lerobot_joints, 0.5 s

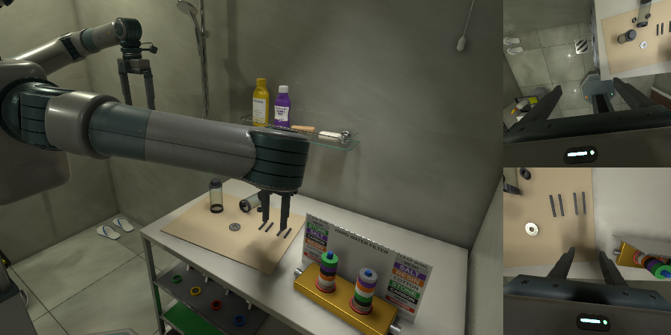R joints 76 72 -94 105 81 -75 42, 517 -483 141, 0 0 -100, -12 -99 0, 60. L joints 105 31 -81 116 -71 99 -93, 490 103 445, 0 0 -100, 0 -100 0, 128. Torso joints 821. Base. Camera -158 -860 678, 75 52 -41, 57 -82 1
{"right_j1.pos": 76.4, "right_j2.pos": 72.0, "right_j3.pos": -94.1, "right_j4.pos": 105.1, "right_j5.pos": 80.9, "right_j6.pos": -74.7, "right_j7.pos": 41.5, "right_grip.pos": 47, "left_j1.pos": 105.1, "left_j2.pos": 31.1, "left_j3.pos": -80.9, "left_j4.pos": 115.8, "left_j5.pos": -70.9, "left_j6.pos": 99.3, "left_j7.pos": -92.7, "left_grip.pos": 100, "t1.pos": 821.1, "forward.pos": 0.0, "left.pos": 0.0, "turn_left.pos": 0.0}

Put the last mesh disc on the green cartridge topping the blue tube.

{"right_j1.pos": 73.7, "right_j2.pos": 57.6, "right_j3.pos": -94.8, "right_j4.pos": 106.8, "right_j5.pos": 75.7, "right_j6.pos": -74.8, "right_j7.pos": 58.5, "right_grip.pos": 47, "left_j1.pos": 105.1, "left_j2.pos": 31.1, "left_j3.pos": -80.9, "left_j4.pos": 115.9, "left_j5.pos": -70.9, "left_j6.pos": 99.2, "left_j7.pos": -92.6, "left_grip.pos": 100, "t1.pos": 821.4, "forward.pos": 0.1, "left.pos": 0.1, "turn_left.pos": 0.0}
